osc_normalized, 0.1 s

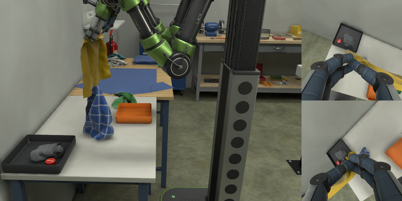R 534 19 524, 51 0 -86, -56 -76 -33, 0, tips 0 -5 145, 12 4 146, -12 5 147. L 535 240 524, 51 0 -86, 23 -96 14, 0, tips 0 4 144, 12 -5 145, -12 -3 147. Base. Camera 300 1297 686, 0 -93 -37, -100 -1 1

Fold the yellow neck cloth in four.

[-0.001, 0.005, 0.000, -0.002, -0.005, -0.002, 0.99, 0.000, 0.000, 0.000, 0.000, 0.000, 0.000, 0.000, 0.000, 0.000, -0.002, 0.008, -0.001, 0.000, 0.000, 0.000, 1.00, 0.000, 0.000, 0.000, 0.000, 0.000, 0.000, 0.000, 0.000, 0.000, 0.000, 0.000, 0.000]
